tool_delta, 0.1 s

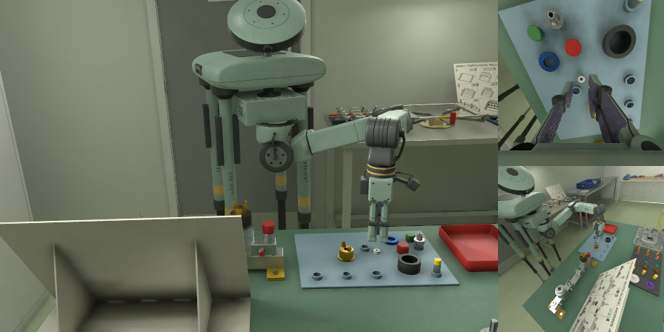R 287 510 971, 0 100 0, -24 0 -97, 26. Base. Camera 1425, -2 32 95, 100 5 0

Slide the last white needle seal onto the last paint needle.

R500500527500500500500 B500500500
